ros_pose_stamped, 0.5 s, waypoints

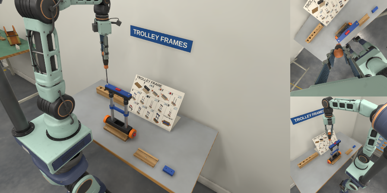R 409 86 560, 0 0 -100, -48 -88 0, 31. Base. Camera -261 -598 974, 69 41 -60, 55 -83 6
pose: {position: {x: 0.4089, y: 0.0856, z: 0.5601}, orientation: {x: -0.969, y: 0.248, z: 0.002, w: 0.001}}
gripper: {position: 0.0307}
base: {forward: 0.0000, left: 0.0000, turn_left: 0.000}

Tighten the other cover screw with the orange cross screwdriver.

pose: {position: {x: 0.4080, y: 0.0830, z: 0.5597}, orientation: {x: -0.943, y: -0.334, z: 0.003, w: 0.001}}
gripper: {position: 0.0213}
base: {forward: 0.0000, left: 0.0002, turn_left: 0.000}
